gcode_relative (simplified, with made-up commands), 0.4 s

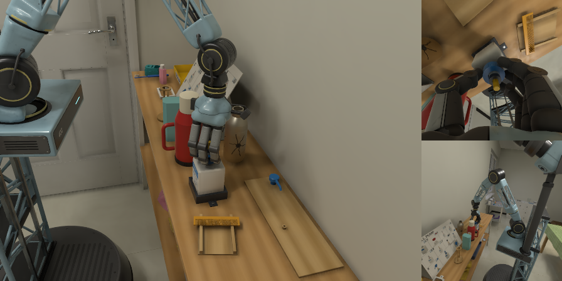R 594 -97 145, -4 -7 -100, -44 -90 8, 43, tips 0 -30 176, 30 19 177, 0 36 179, -30 21 177. Base. Camera 500 -932 714, 10 84 -53, 100 -9 4

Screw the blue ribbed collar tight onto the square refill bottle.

G91 G1 X-0.6 Y-0.1 Z10.8 A0.0 B0.0 C0.0 S49.8
M100 (thumb) 0.0 -5.8 -0.7
M100 (index) 0.0 6.7 0.1
M100 (middle) 0.0 5.1 -0.8
M100 (ring) 0.0 5.9 0.0
